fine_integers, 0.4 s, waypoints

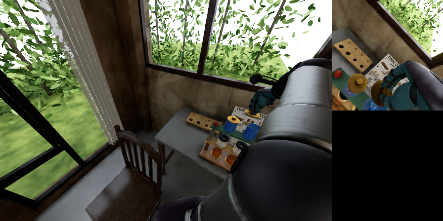R 361 -310 1220, 0 0 -100, 88 -48 0, 10, tips 15 34 124, 24 59 125, 6 58 125, -10 43 56, -22 42 51. Base. Camera 26 141 1529, 78 -11 -62, -14 -99 0
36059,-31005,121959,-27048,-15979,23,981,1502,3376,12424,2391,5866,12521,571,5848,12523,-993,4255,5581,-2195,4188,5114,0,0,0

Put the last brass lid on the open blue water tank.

33771,-34317,117759,-27454,-15263,27,0,1613,4778,11989,2278,5189,12259,554,5234,12273,-1003,4279,5560,-2160,4193,5126,38,-45,0
